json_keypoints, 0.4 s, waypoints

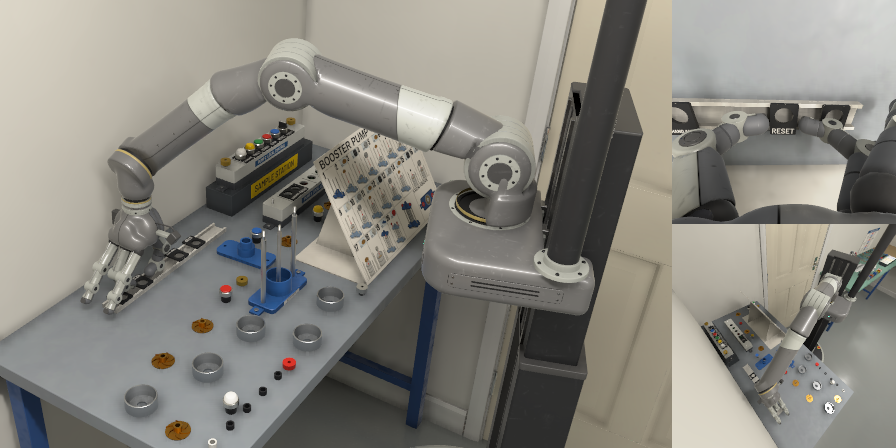R 755 -3 876, 2 5 -100, 32 95 5, 34, tips 0 -30 158, 30 124 157, 0 27 160, -30 125 157. Base. Camera 139 1292 1903, 13 -84 -53, -98 -19 6
{"arm": {"points": [753.4, -8.5, 995.7, 746.6, -28.1, 874.4, 764.0, 23.0, 877.3], "thumb": [0.0, -29.9, 158.2], "index": [30.3, 124.2, 157.2], "middle": [0.0, 27.5, 159.9], "ring": [-30.3, 124.5, 156.8]}, "base": [0.0, 0.0, 0.000]}

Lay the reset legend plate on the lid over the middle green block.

{"arm": {"points": [753.5, -8.4, 995.4, 749.0, -21.3, 874.5, 761.9, 16.4, 876.6], "thumb": [0.0, -23.4, 158.2], "index": [30.3, 124.1, 157.3], "middle": [0.0, 18.8, 159.9], "ring": [-30.3, 124.6, 156.7]}, "base": [-0.1, 0.0, 0.000]}
